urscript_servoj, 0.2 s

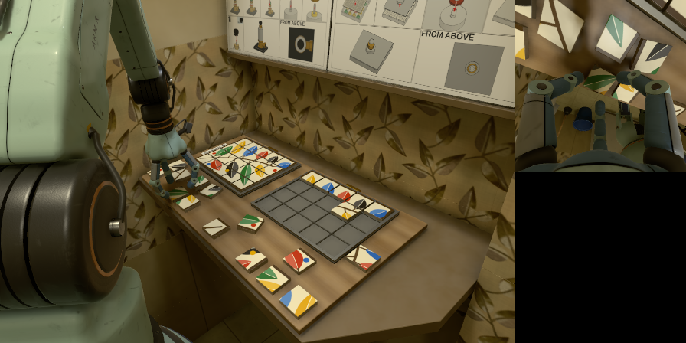R joints -38 36 106 -9 32 159, 367 305 847, 0 0 -100, -41 -91 0, 56, tips 0 -36 147, 31 18 147, -32 18 147. Torso joints 276. Base. Camera -103 -288 1294, 70 50 -51, 54 -84 -9
servoj([-0.6623, 0.6327, 1.8416, -0.1612, 0.5616, 2.7821])
rq_move(154)
set_thumb([0.000, -0.036, 0.147])
set_index([0.031, 0.018, 0.147])
set_middle([-0.032, 0.018, 0.147])
set_torso([0.276])
set_base([0.000, 0.000, 0.0000])

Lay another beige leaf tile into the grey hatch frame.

servoj([-0.6608, 0.6355, 1.8431, -0.1591, 0.5557, 2.7779])
